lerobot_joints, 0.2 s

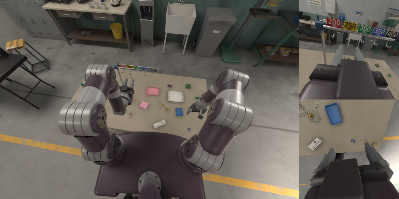R joints 24 41 42 85 0 12 -24, 388 -333 980, 0 0 -100, 0 -100 0, 94. L joints 2 18 65 104 -8 -97 -1, 496 170 1221, 99 -11 1, -11 -99 0, 36. Torso joints 933. Base. Camera 10 3 1793, 51 3 -86, 6 -100 0
{"right_j1.pos": 23.7, "right_j2.pos": 40.9, "right_j3.pos": 41.9, "right_j4.pos": 84.9, "right_j5.pos": 0.2, "right_j6.pos": 12.2, "right_j7.pos": -23.9, "right_grip.pos": 100, "left_j1.pos": 2.0, "left_j2.pos": 17.9, "left_j3.pos": 64.7, "left_j4.pos": 104.2, "left_j5.pos": -8.4, "left_j6.pos": -97.3, "left_j7.pos": -0.9, "left_grip.pos": 39, "t1.pos": 932.9, "forward.pos": 0.0, "left.pos": 0.0, "turn_left.pos": 0.0}

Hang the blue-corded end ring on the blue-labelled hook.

{"right_j1.pos": 23.7, "right_j2.pos": 40.9, "right_j3.pos": 41.9, "right_j4.pos": 84.9, "right_j5.pos": 0.2, "right_j6.pos": 12.2, "right_j7.pos": -23.9, "right_grip.pos": 100, "left_j1.pos": 1.9, "left_j2.pos": 17.7, "left_j3.pos": 61.9, "left_j4.pos": 103.1, "left_j5.pos": -7.8, "left_j6.pos": -92.7, "left_j7.pos": -0.2, "left_grip.pos": 39, "t1.pos": 932.9, "forward.pos": 0.0, "left.pos": 0.2, "turn_left.pos": 0.0}
